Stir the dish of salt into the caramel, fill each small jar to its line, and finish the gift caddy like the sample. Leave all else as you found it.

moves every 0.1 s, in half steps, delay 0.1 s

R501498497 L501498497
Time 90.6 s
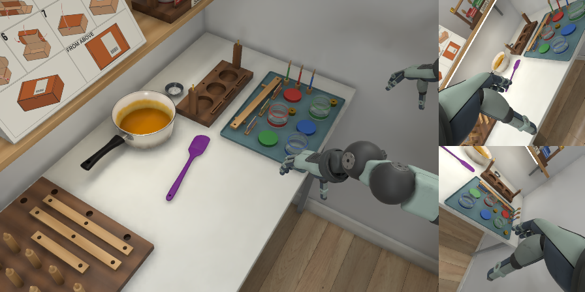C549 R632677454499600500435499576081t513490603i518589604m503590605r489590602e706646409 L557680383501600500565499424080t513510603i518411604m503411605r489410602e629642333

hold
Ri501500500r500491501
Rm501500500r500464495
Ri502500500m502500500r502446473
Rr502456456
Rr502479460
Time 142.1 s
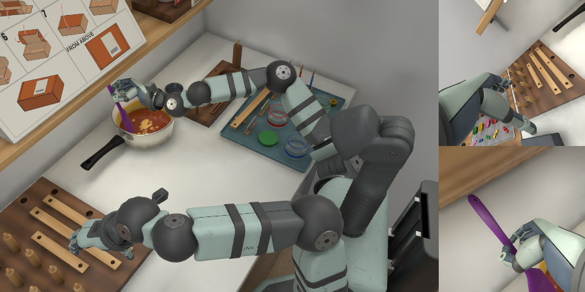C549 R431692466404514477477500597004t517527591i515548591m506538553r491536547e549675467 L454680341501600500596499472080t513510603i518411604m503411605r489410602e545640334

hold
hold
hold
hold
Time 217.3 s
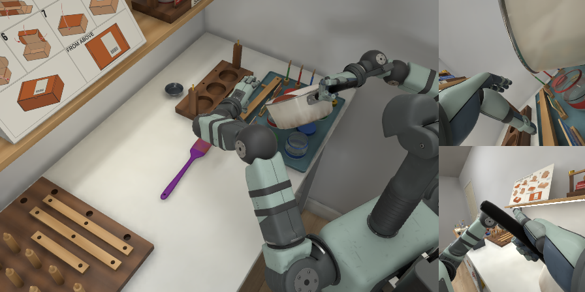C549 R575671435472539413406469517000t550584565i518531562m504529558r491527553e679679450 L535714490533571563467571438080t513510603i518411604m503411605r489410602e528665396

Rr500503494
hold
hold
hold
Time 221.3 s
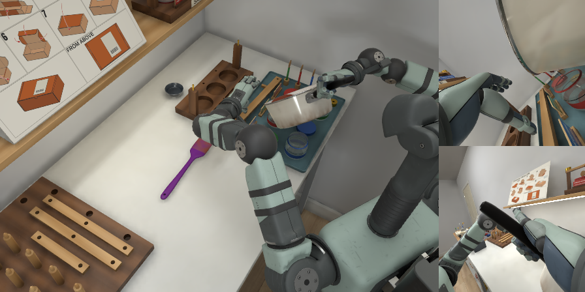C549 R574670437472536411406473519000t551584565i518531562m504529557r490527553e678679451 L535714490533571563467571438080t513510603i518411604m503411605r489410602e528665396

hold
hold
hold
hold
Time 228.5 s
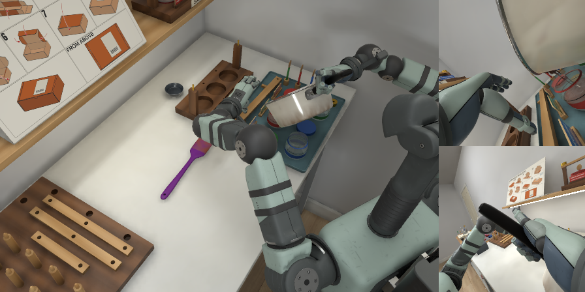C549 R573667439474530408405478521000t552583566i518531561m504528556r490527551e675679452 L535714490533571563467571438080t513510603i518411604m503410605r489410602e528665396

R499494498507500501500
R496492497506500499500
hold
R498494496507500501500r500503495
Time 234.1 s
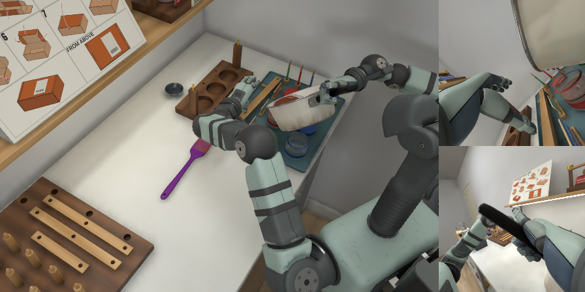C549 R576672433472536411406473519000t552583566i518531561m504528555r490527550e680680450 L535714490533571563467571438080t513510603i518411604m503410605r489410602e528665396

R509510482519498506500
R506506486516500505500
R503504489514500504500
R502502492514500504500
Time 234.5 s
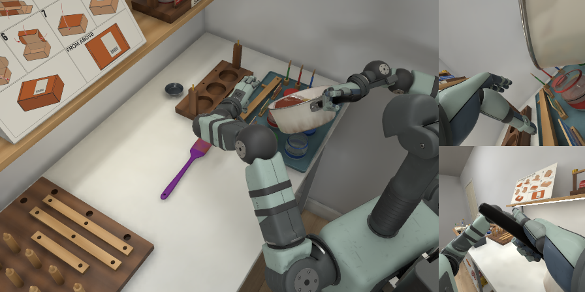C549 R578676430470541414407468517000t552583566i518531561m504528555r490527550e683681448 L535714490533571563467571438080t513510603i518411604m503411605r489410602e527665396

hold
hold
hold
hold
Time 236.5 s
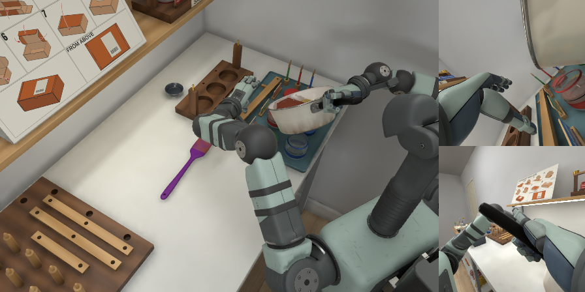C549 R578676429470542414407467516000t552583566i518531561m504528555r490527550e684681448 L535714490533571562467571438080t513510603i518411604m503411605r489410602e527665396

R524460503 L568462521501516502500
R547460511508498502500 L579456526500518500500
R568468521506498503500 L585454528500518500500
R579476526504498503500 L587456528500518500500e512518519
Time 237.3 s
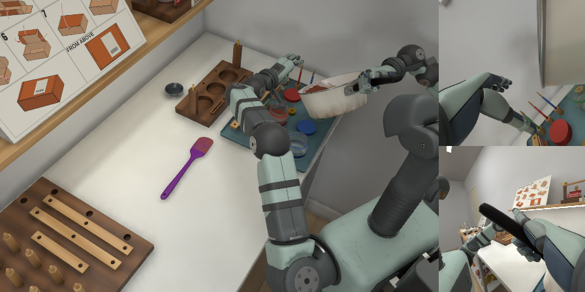C549 R600666437471539412407466516000t552583566i518531561m504528555r490527550e694691442 L566701502546571553453571447080t513510603i518411604m503411605r489410602e536669402

R564500518505498502500 L543564513502502499500e494544523
R545516512r500503495 L526554507e493536517
R522524504r500503495 L512530501
R506524499508498502500 L504508495
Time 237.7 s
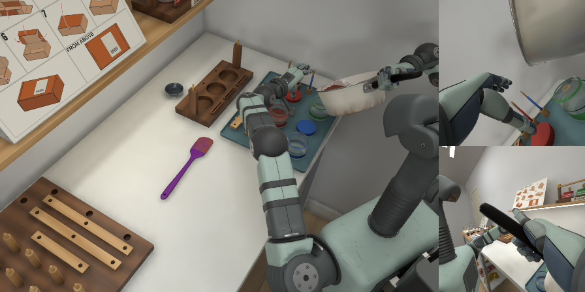C549 R614667442471536411407466516000t552583566i518531561m504528555r490526550e699699439 L577713506548571552452571448080t513510603i518411604m503410605r489410602e536677406

R500512496
R497502495 L499498494
hold
hold
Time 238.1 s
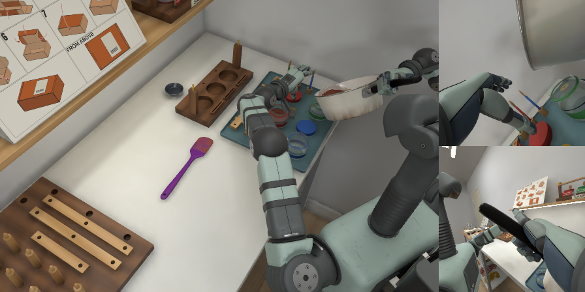C549 R615671442472536411407465515000t552583566i518531561m504528555r490527550e700701438 L577715506548571552452571448080t513510603i518411604m503410605r489410602e537678407

hold
hold
hold
hold
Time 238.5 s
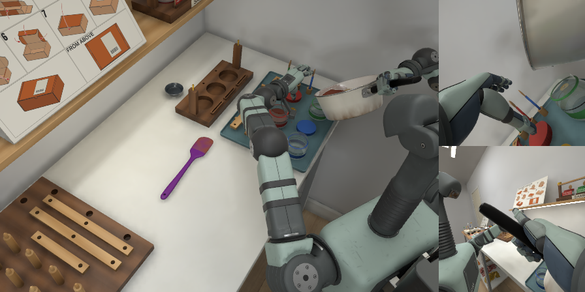C549 R615671443472536411407465515000t552583566i518531561m504528555r490526550e700701438 L577715506548571552452571448080t513510603i518411604m503410605r489410602e537678407

hold
hold
hold
hold
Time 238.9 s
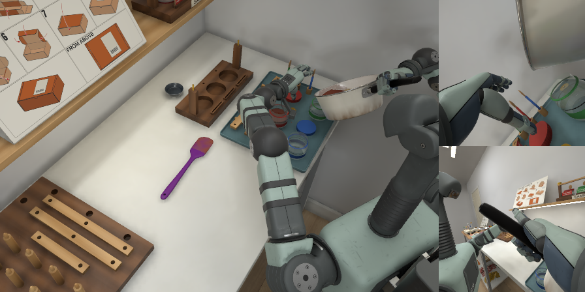C549 R615671443472536411407465515000t552583566i518531561m504528555r490526550e700701438 L577715506548571552452571448080t513510603i518411604m503410605r489410602e537678407

hold
hold
hold
hold
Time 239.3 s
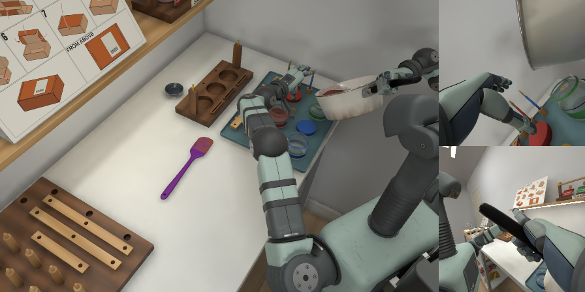C549 R615671443472536411407465515000t552583566i518531561m504528555r490526550e700701438 L577715506548571552452571448080t513510603i518411604m503410605r489410602e537678407

hold
hold
hold
hold
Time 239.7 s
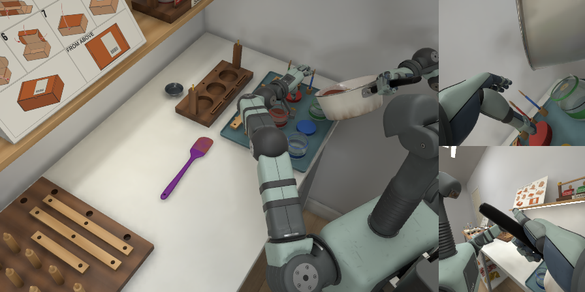C549 R615671443472536411407465515000t552583566i518531561m504528555r490526550e700701438 L577715506548571552452571448080t513510603i518411604m503410605r489410602e537678407

hold
hold
hold
hold
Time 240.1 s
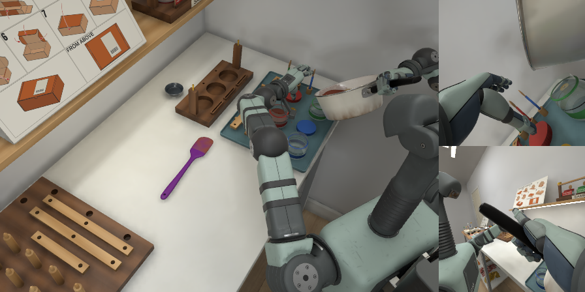C549 R615671443472536411407465515000t552583566i518531561m504528555r490526550e700701438 L577715506548571552452571448080t513510603i518411604m503410605r489410602e537678407

R494488506504500500500
R489482513499500498500
R485480515496500497500
R485482515496500497500
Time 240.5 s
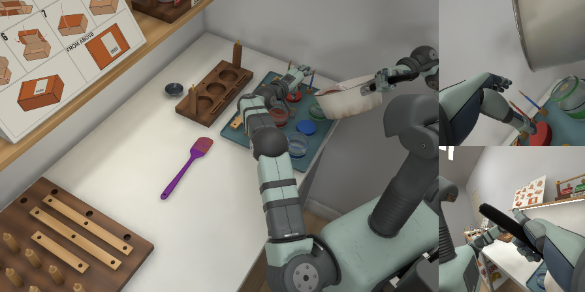C549 R614669445472532409407468517000t552583566i518531561m504528555r490527550e699699440 L577715506548571552452571448080t513510603i518411604m503410605r489410602e537678407

R487484514497500499500m501504493
R489486513497500499500
R489488510499500498500r500503495
R491490509499502498500
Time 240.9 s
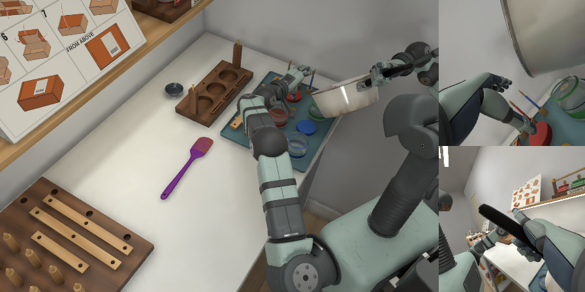C549 R611667448473525407406471519000t552583566i518531561m504528555r490527549e696697442 L577715506548571552452571448080t513510603i518411604m503410605r489410602e537678407

R492490506502502499500
R495488503504500500500
R496490500504500500500
R497494499
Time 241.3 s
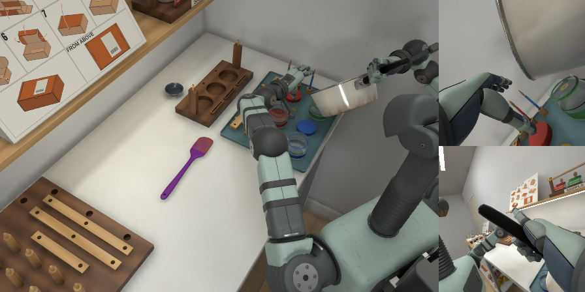C549 R610666450473522406406474521000t552583566i518531561m504528555r490527549e694696444 L577715506548571552452571448080t513510603i518411604m503410605r489410602e537678407

hold
R500494496507500501500
R500494496
hold
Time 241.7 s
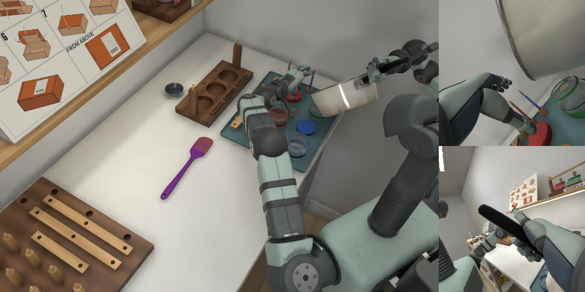C549 R610665451473521406406474521000t552583566i518531561m504528555r490527549e694696444 L577715506548571552452571448080t513510603i518411604m503410605r489410602e537678407

hold
hold
hold
hold
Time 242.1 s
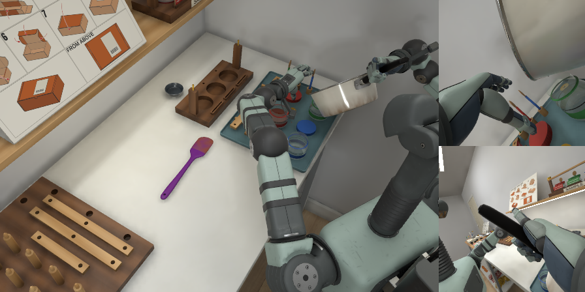C549 R610665451473521406406474521000t552583566i518531561m504528555r490527549e694696444 L577715506548571552452571448080t513510603i518411604m503410605r489410602e537678407

hold
hold
hold
hold
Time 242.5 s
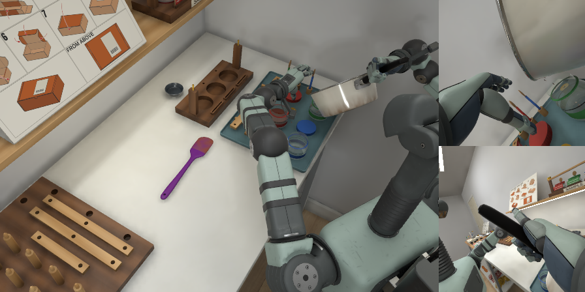C549 R610665451473521406406474521000t552583566i518531561m504528555r490527549e694696444 L577715506548571552452571448080t513510603i518411604m503410605r489410602e537678407

R500494496507500501500
hold
R497496495507500501500
R497496495506500499500
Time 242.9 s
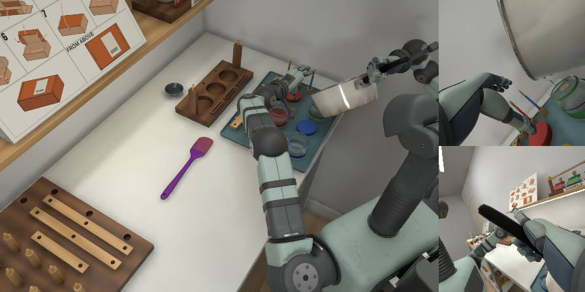C549 R610665450473521406406475521000t552583566i518531561m504528555r490527549e694696444 L577715506548571552452571448080t513510603i518411604m503410605r489410602e537678407

hold
R499494494
R499494494505500502500
hold
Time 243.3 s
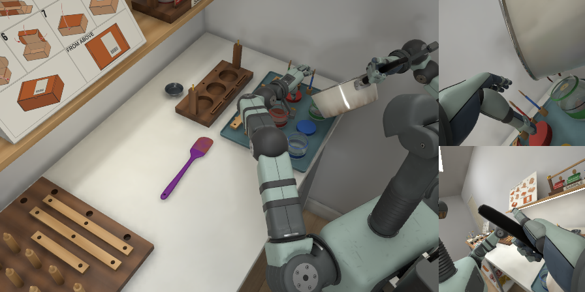C549 R609665450473520406405476521000t552583566i518531561m504528555r490527549e694696444 L577715506548571552452571448080t513510603i518411604m503410605r489410602e537678407

R498496496
R496494497506500499500
hold
R499494498r500502495
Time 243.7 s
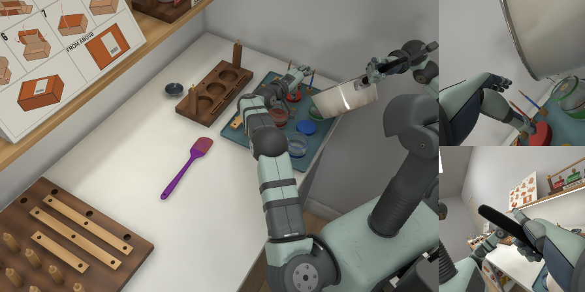C549 R609665450474519405405477522000t552583566i518531561m504528555r490527549e694696444 L577715506548571552452571448080t513510603i518411604m503410605r489410602e537678407

R499494498507500501500
hold
hold
hold
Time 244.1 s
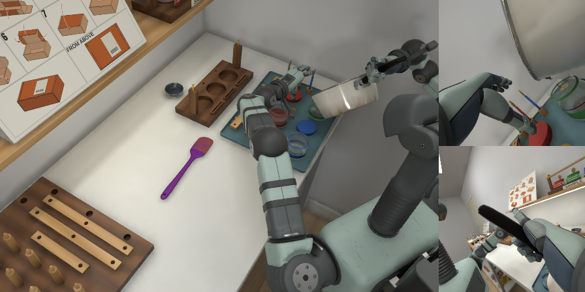C549 R609665451474519405405477522000t553583566i518531561m504528554r490527548e694695445 L577715506548571552452571448080t513510603i518411604m503410605r489410602e537678407

hold
hold
hold
hold
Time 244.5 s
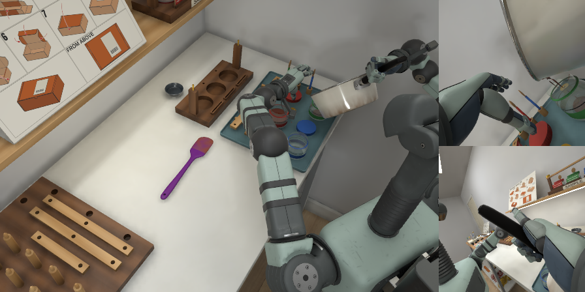C549 R609665451474519405405477522000t553583566i518531561m504528554r490527548e694695445 L577715506548571552452571448080t513510603i518411604m503410605r489410602e537678407

R500494496507500501500
R498494496504500500500
R499494498
R499494498
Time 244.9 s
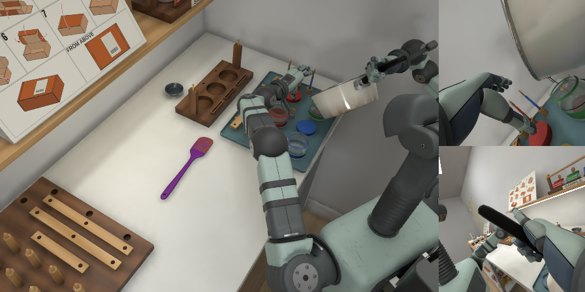C549 R609665451474518405405478522000t553583566i518531561m504528554r490527548e694696445 L577715506548571552452571448080t513510603i518411604m503410605r489410602e537678407

hold
R498494496506500499500
R498494496
R498494496504500500500
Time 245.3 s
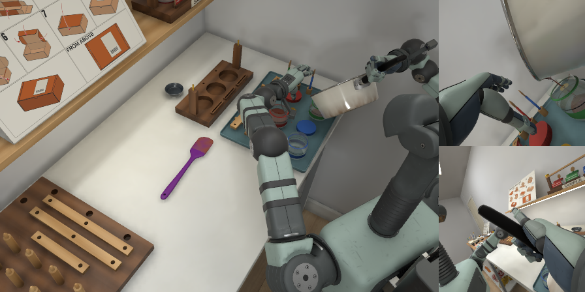C549 R609665451474517405405478522000t553583566i518531561m504528554r490527548e693695445 L577715506548571552452571448080t513510603i518411604m503410605r489410602e537678407

R497494499
hold
R499494498
R499492498506500499500
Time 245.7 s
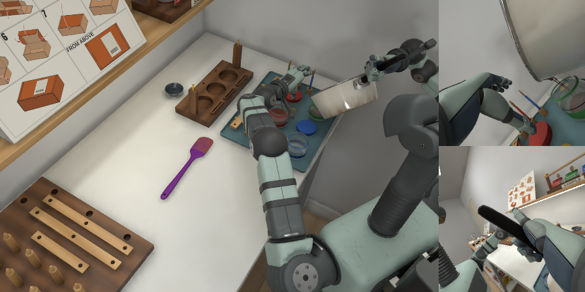C549 R609664451474516405405479523000t553582566i518531561m504528554r490527548e693695445 L577715506548571552452571448080t513510603i518411604m503410605r489410602e537678407

Ri501502492
hold
hold
hold
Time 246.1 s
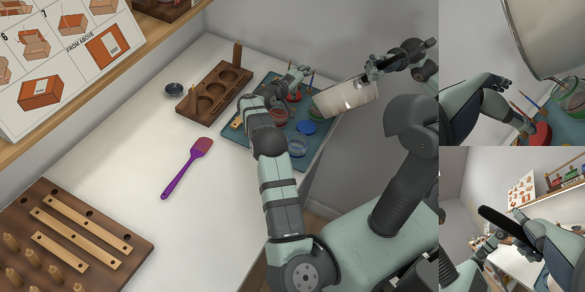C549 R608664452474516405405480523000t553582566i518531561m504528554r490527548e693695446 L577715506548571552452571448080t513510603i518411604m503410605r489410602e537678407

hold
hold
hold
R498496496
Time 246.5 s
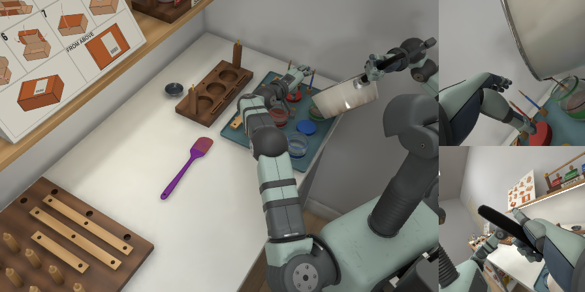C549 R608664452474516405405480523000t553582566i518531561m504528554r490527548e693695446 L577715506548571552452571448080t513510603i518411604m503410605r489410602e537678407

R498496496505500502500
R496494497
R496494497506500499500
R496494497506500499500
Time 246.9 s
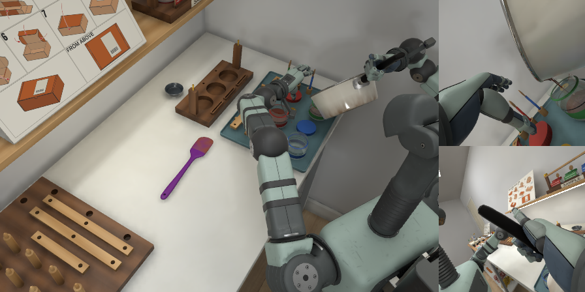C549 R608664452474515405405480523000t553582566i518531561m504528554r490527548e692695446 L577715506548571552452571448080t513510603i518411604m503410605r489410602e537678407

hold
R499494498
R499494498504500500500
R496494497
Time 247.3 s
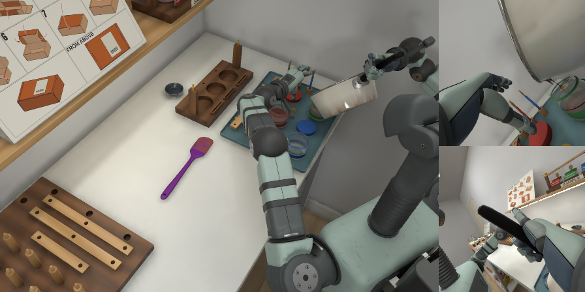C549 R608664452474515404405480523000t553582566i518531561m504528554r490527548e692695446 L577715506548571552452571448080t513510603i518411604m503410605r489410602e537678407

R496494497r500502495
hold
R499494498506500499500
hold
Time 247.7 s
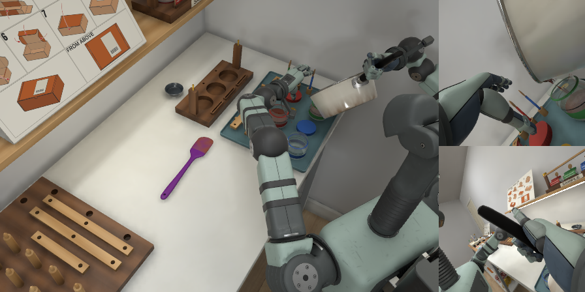C549 R607663453474514404405481523000t553582566i518531561m504528554r490526548e692695447 L577715506548571552452571448080t513510603i518411604m503410605r489410602e537678407

hold
hold
Rm500503493
hold
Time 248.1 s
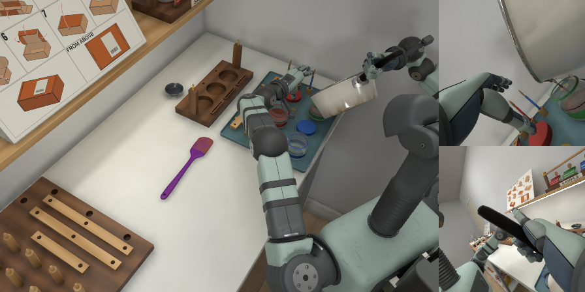C549 R607663453474513404404482523000t553582566i518531561m504528554r490526547e691695447 L577715506548571552452571448080t513510603i518411604m503410605r489410602e537678407

hold
hold
R500494496
R498492496504500500500
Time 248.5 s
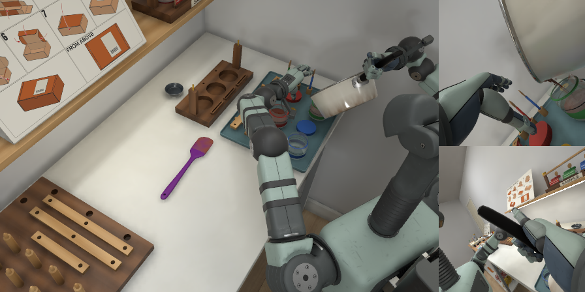C549 R607663453474513404404482523000t553582566i518530561m503528554r490526547e691695447 L577715506548571552452571448080t513510603i518411604m503410605r489410602e537678407

hold
R499494498
R499494498
R499494498504500500500
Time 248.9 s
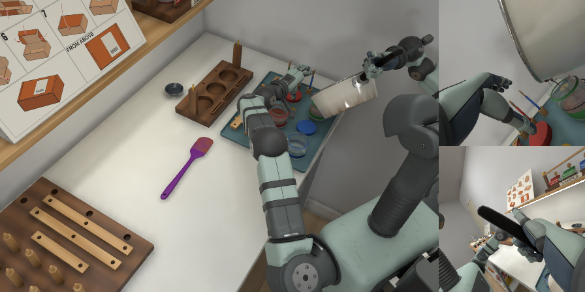C549 R607663453474512404404482523000t553582566i518530561m503528553r490526547e691695447 L577715506548571552452571448080t513510603i518411604m503410605r489410602e537678407

R498494496
R498494496
R498494496506500499500
hold
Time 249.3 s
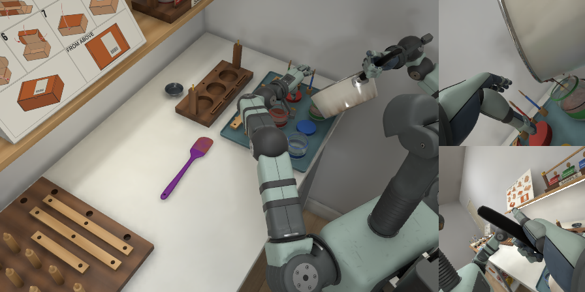C549 R607662454475511404404483523000t553582566i518530561m503528553r490526547e691695447 L577715506548571552452571448080t513510603i518411604m503410605r489410602e537678407

hold
R500494496
hold
hold
